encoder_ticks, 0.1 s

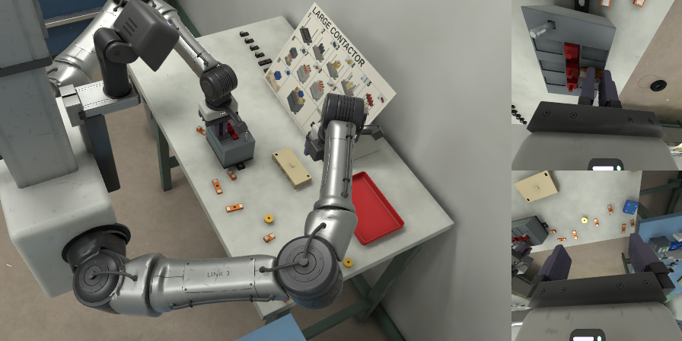R joints 114 34 -96 89 110 -98 56, 547 -168 303, 0 0 -100, 0 -100 0, 94. L joints 106 44 -111 119 96 -74 -16, 446 172 108, 1 -4 -100, -100 -2 0, 11. Torso joints 231. Base. Camera 40 -660 1188, 33 49 -81, 89 -45 9
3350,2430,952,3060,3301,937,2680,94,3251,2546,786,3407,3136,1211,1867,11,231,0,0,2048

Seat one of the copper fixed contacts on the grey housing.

3350,2430,952,3060,3301,937,2680,94,3249,2546,786,3407,3134,1212,1868,0,231,0,0,2048
